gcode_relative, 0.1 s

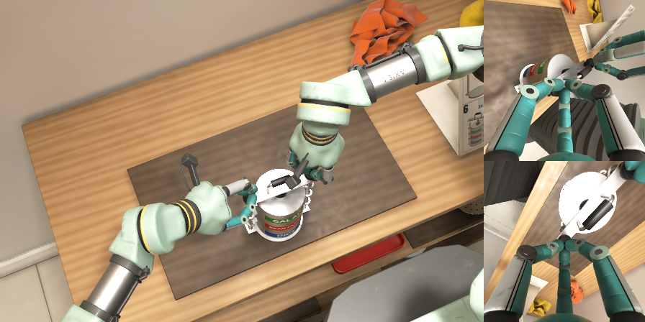R 438 36 220, 0 -1 -100, 99 12 0, 3, tips 0 -10 146, 9 5 147, -8 5 147. L 441 166 214, 20 -80 -57, 13 -55 82, 3, tips 0 10 147, 8 -5 147, -8 -5 147. Base. Camera 61 313 1205, 41 -15 -90, -39 -92 -3

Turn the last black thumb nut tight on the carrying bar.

T1 G91 G1 X0.3 Y-0.6 Z-4.6 A0.3 B0.0 C-1.6 S3.7
T2 G91 G1 X0.0 Y0.0 Z0.0 A0.0 B0.0 C0.0 S16.1
